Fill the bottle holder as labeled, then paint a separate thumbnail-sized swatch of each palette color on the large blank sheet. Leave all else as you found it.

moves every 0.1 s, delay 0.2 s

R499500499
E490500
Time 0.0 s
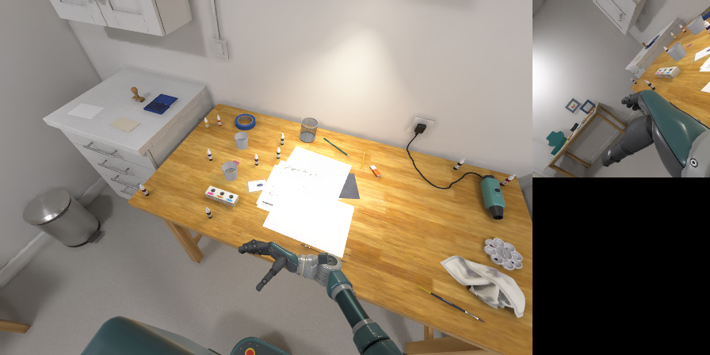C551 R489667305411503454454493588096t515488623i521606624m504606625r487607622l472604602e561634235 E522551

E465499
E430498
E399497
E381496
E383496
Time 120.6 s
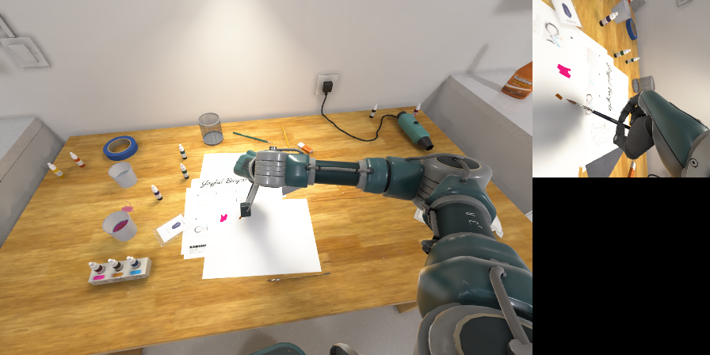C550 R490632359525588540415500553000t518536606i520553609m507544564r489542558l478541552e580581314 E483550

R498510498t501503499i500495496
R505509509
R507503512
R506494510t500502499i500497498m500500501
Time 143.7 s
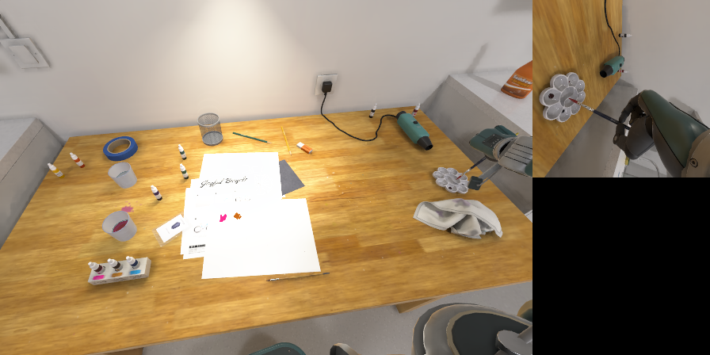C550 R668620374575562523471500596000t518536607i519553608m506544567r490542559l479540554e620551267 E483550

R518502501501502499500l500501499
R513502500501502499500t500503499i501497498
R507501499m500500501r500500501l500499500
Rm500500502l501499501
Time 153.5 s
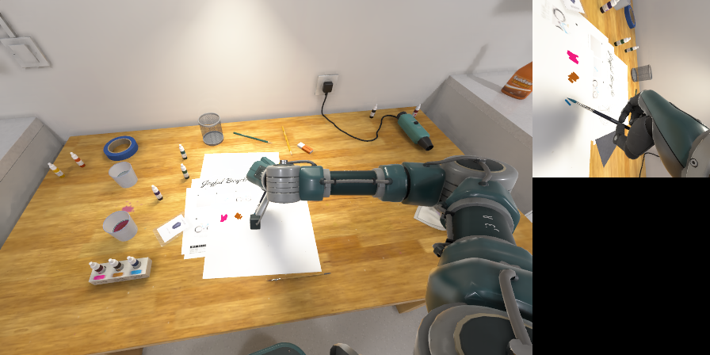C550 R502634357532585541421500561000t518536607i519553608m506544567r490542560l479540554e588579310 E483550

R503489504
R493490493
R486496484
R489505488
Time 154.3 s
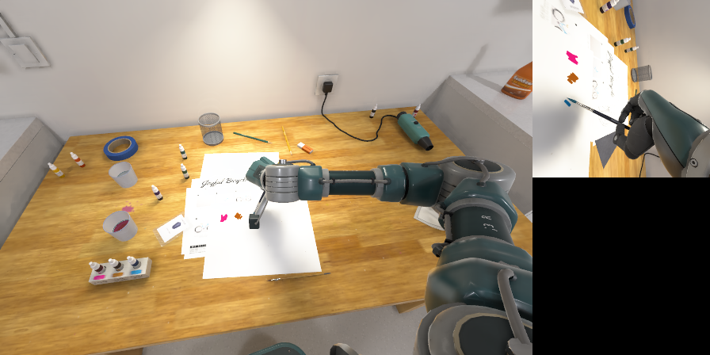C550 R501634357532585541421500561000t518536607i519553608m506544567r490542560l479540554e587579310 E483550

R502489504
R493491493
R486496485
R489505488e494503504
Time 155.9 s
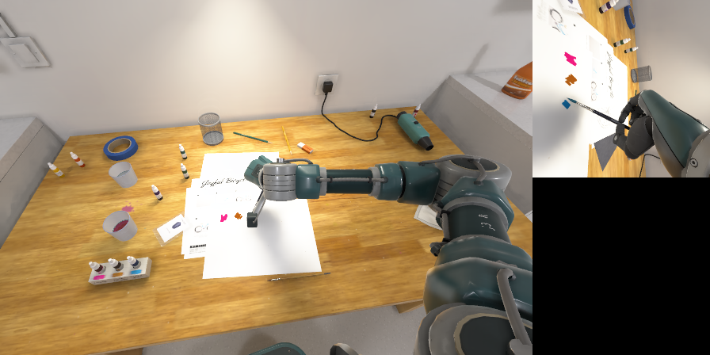C550 R500634357532585541421500561000t518536607i519553608m506544567r490542560l479540554e586579311 E483550

R503489504
R493490493
R485496485
R488505488
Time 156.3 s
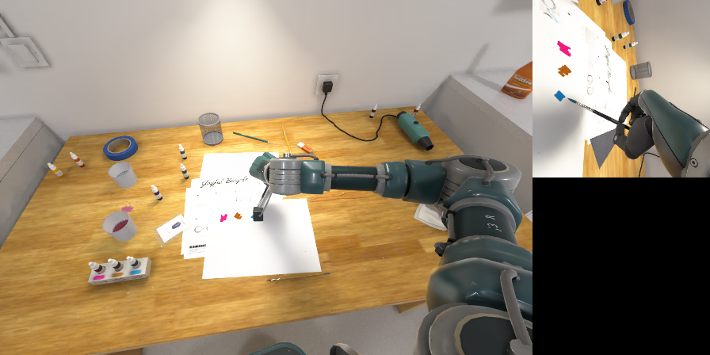C550 R503632360532585541421500561000t518536607i519553608m506544567r490542560l479540554e587578311 E483550

R498510498e499501500
R507508507
R509502511
R507494509
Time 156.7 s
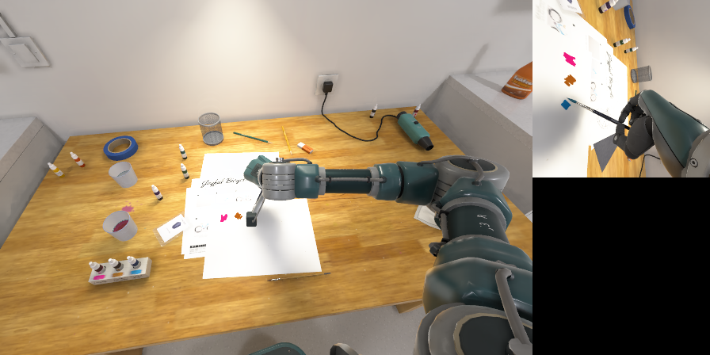C550 R500634358532585541421500561000t518536607i519553608m506544567r490542560l479540554e586579311 E483550

R504488505
R502486502
R501487501
hold
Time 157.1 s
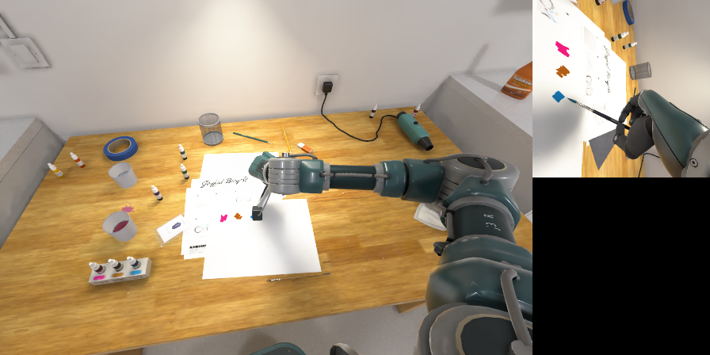C550 R503631361532585541421500561000t518536607i519553608m506544567r490542560l479540554e587577311 E483550

R500496500
hold
hold
hold
R498493499500499500500
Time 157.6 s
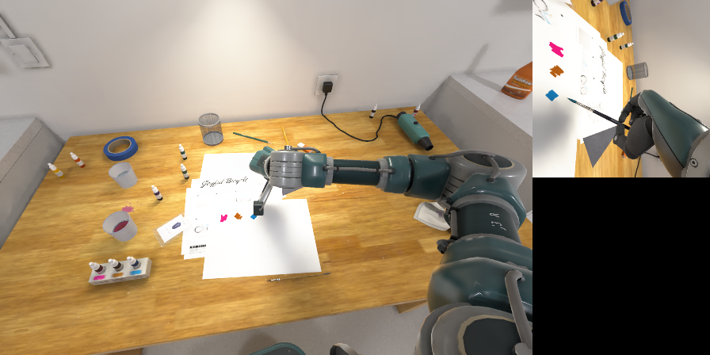C550 R503629362532585541421500561000t518536607i519553608m506544567r490542560l479540554e588576311 E483550

R496487498
R492481497501499499500
R487479496501498499500
R479474496502497499500
R472472494503496498500
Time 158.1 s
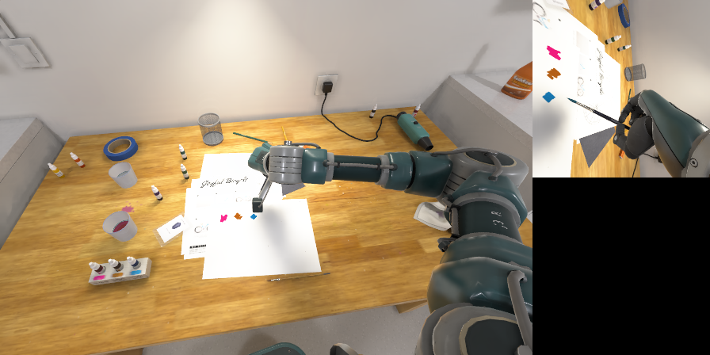C550 R501624361531585542420500560000t518536607i519553608m506544567r490542560l479540554e586574312 E483550

R462473492504494498500e472493519
R453477490505493497500e463494522
R447484489505492497500e456499521
R444490488506492497500e452504518
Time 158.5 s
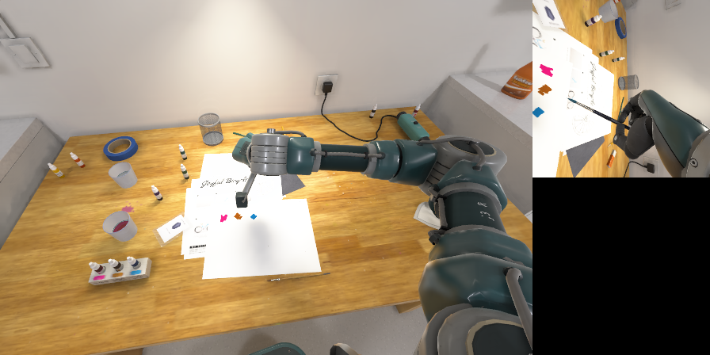C550 R489613359530582548416499554000t518536607i519553608m506544567r490542560l479540554e575572320 E483550

R443495488506491498500e452503515
R443496488506491498500e450503512
R444496488506491498500e451501509
R444496488507491498500e451500506
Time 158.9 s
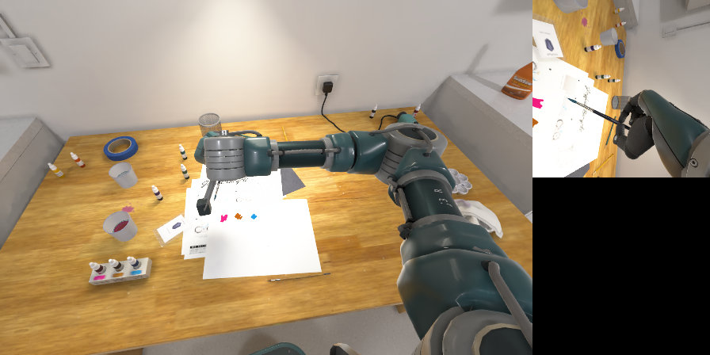C550 R464609355526576559409499542000t518536607i519553608m506544567r490542560l479540554e555573326 E483550

R443497488507491498500t501504498e450500503
R443497488506491498500e450500500
R444497488506491498500i500496498m500500499r499500499e453497498
R444496488506491498500l500500499
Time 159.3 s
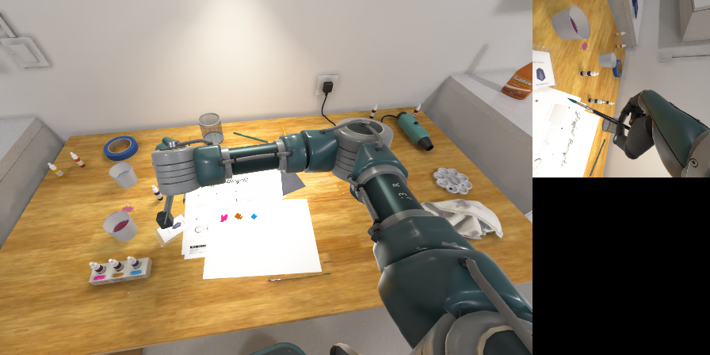C550 R441607351521570568405499531000t518536607i519553609m506544567r490542560l479540554e535573328 E483550

R444497488506491498500t501505497m500500498r500500498
R446498488506491498500i501496497l500501498
R452499489506492499500r500501498
R459500491505493500500m500501499e467498489
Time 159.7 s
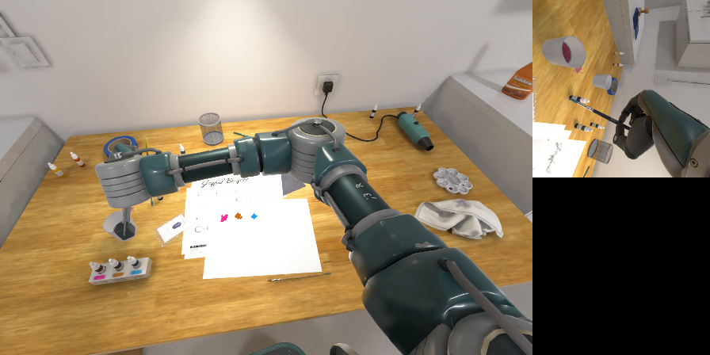C550 R418606347515563576402500519000t518536607i519553609m506544566r490542559l478541553e515571325 E483550

R468500493504494500500e475497491
R475500495503495500500
R482501496502497500500t500504498
R486502496502498500500t500503499i500497499m500499501r500500501l500499501
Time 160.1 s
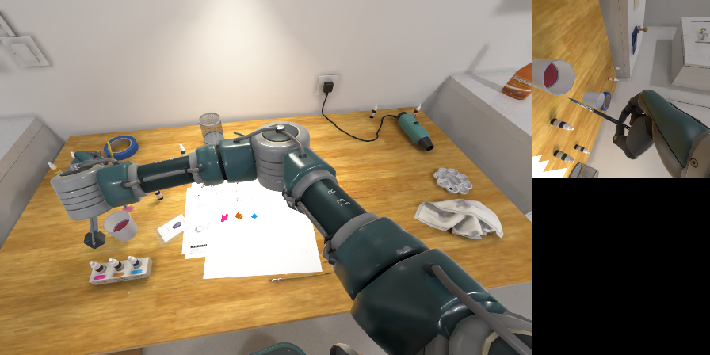C550 R404606344509559580401500511000t518537606i519553608m506545565r490542557l478541552e504570321 E483550

R492501497m500499502r500499502
Rl501499502
R501499500500499500500i501497498m500500502r500499502
hold
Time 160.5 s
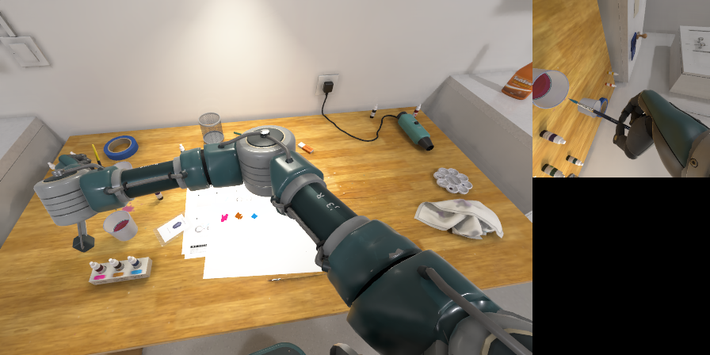C550 R400606343508557581400500509000t518536607i519553609m506544566r490542559l478540553e501571319 E483550

hold
R500506497
R501514496
R500524492e500524493
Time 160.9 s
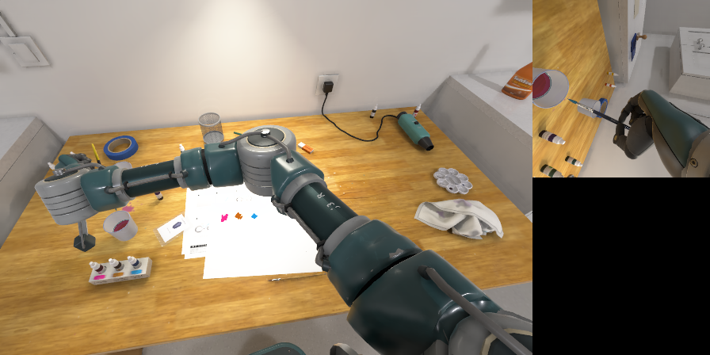C550 R400606343507557582400500509000t518536607i519553609m506544567r490541560l479540554e501571319 E483550

R500529489e499528491
R499530487e498525490
R498526488
R493520491e493518489
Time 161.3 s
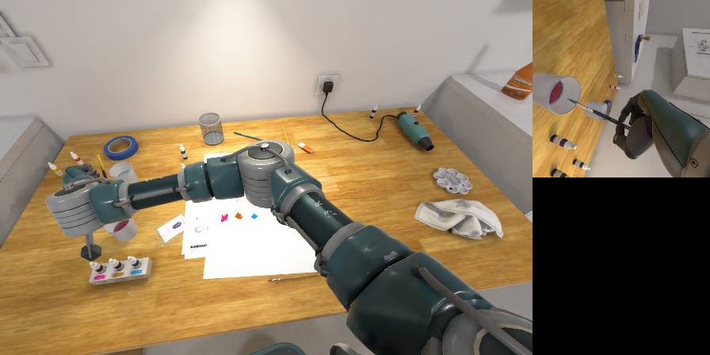C550 R400618340507558581400500509000t518537607i519553609m506544567r490541560l479540554e501580316 E483550

R489513495e490518487
R494506495e495514491
R503502492
R514500494
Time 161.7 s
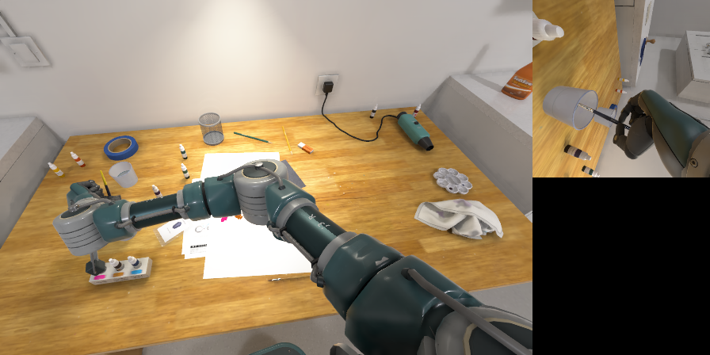C550 R397624337507558581400500509000t518537607i519553609m506544567r490541560l479540554e499587312 E483550

R519499498
R514499504
R505499507
R493500507
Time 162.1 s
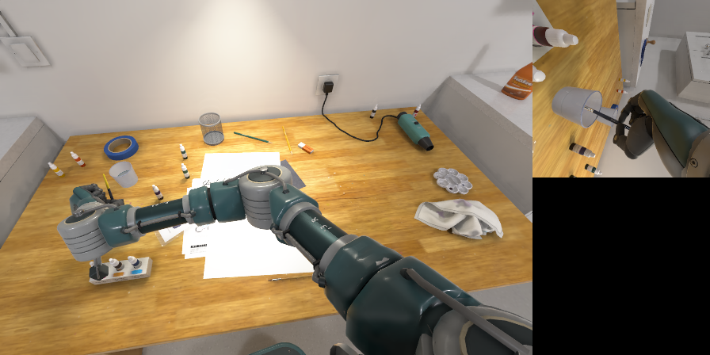C550 R402624337507558581400500508000t518536607i519553609m506544567r490541560l479540554e503588314 E483550

R485500503
R483499498
R488499493
R500499491
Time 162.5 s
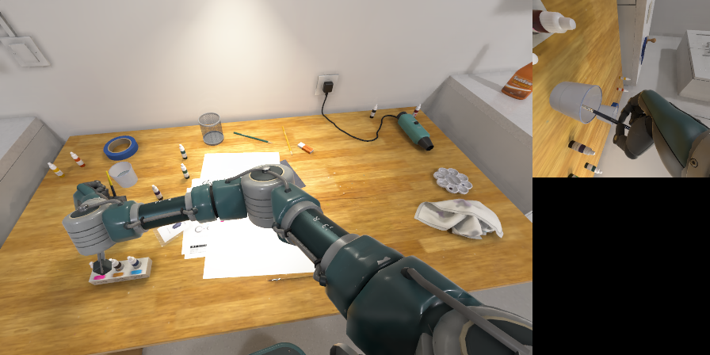C550 R398624338507558581400500509000t518536607i519553609m506544567r490541560l479540554e500588312 E483550

R511500492
R518500497e514500508
R517500502
R508499506
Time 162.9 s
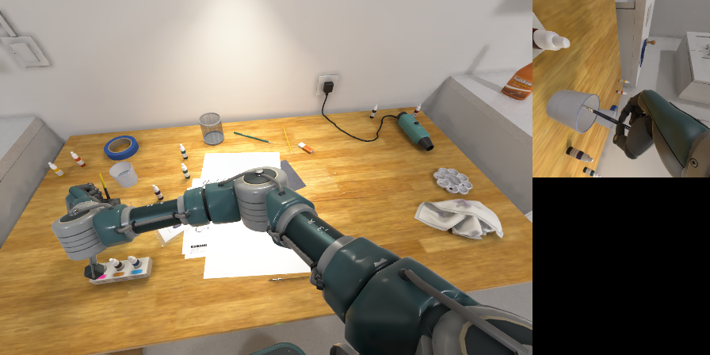C550 R400624336507558581400500508000t518536607i519553609m506544567r490541560l479540554e502588313 E483550

R497499507
R486499504
R482500500
R486500495
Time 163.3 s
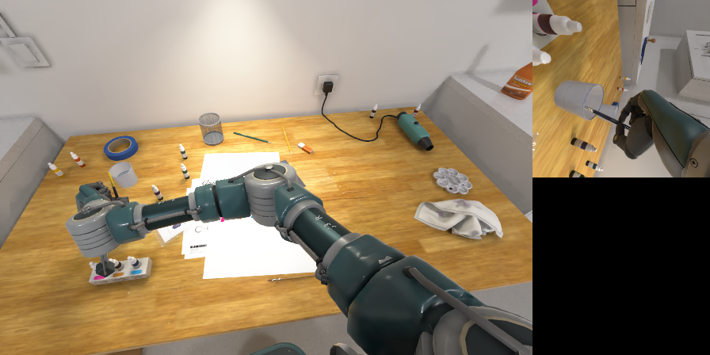C550 R401624339507558581400500509000t518536607i519553609m506544567r490541560l479540554e502588313 E483550

R496500492
R508499491
R517499494
R518499500
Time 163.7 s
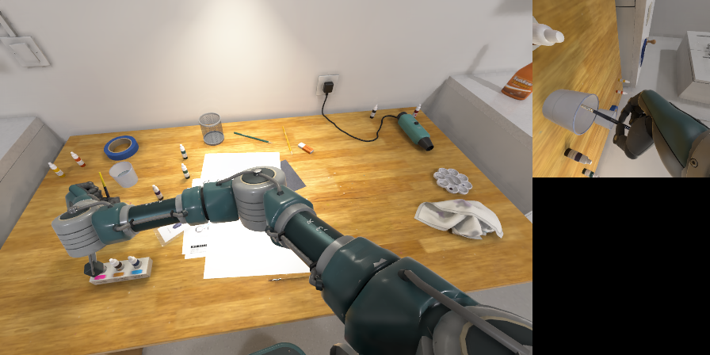C550 R397624337507558581400500509000t518536607i519553609m506544567r490541560l479540554e500588312 E483550

R512500505
R500500507
R490500507
R483499502
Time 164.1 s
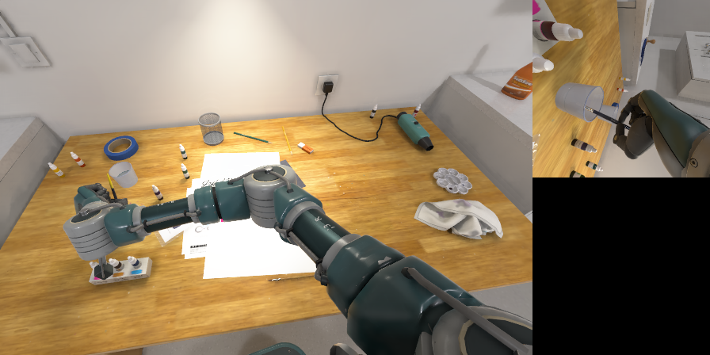C550 R403624337507558581400500508000t518536607i519553609m506544567r490541560l479540554e504589314 E483550

R484499497
R492499492e491497496
R503499491e500499501
R509499496e506500504
